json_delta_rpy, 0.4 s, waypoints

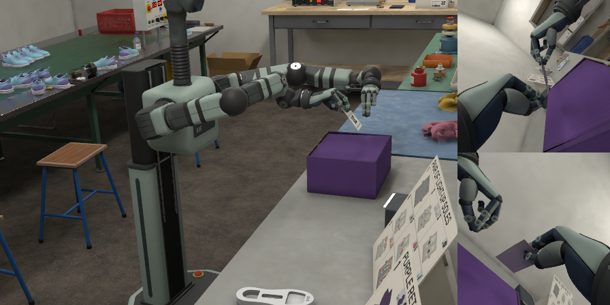R 613 100 247, 79 7 -61, 61 6 79, 0, tips 13 33 104, 20 42 105, 6 42 104, -9 36 47. L 646 207 206, 16 -57 -81, -22 78 -59, 0, tips 12 -34 104, 20 -40 105, 5 -41 105, -8 -35 51. Base. Camera 1276 -1803 843, -47 81 -34, 87 48 -6

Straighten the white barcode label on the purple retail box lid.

{"right": {"position": {"x": 0.3, "y": -0.1, "z": -2.3}, "rotation": {"roll": -0.1, "pitch": 0.0, "yaw": 0.0}, "thumb": {"thumb_x": 1.0, "thumb_y": 8.1, "thumb_z": -2.8}, "index": {"index_x": -1.4, "index_y": -6.3, "index_z": -2.2}, "middle": {"middle_x": -0.7, "middle_y": -4.6, "middle_z": -2.6}, "ring": {"ring_x": 0.0, "ring_y": 0.0, "ring_z": -0.1}}, "left": {"position": {"x": 0.0, "y": -1.6, "z": -0.7}, "rotation": {"roll": -0.1, "pitch": -0.1, "yaw": 0.0}, "thumb": {"thumb_x": 0.7, "thumb_y": -3.7, "thumb_z": -0.5}, "index": {"index_x": -0.2, "index_y": -1.1, "index_z": 0.0}, "middle": {"middle_x": -0.1, "middle_y": 1.0, "middle_z": 0.1}, "ring": {"ring_x": 0.0, "ring_y": 0.0, "ring_z": 0.1}}}
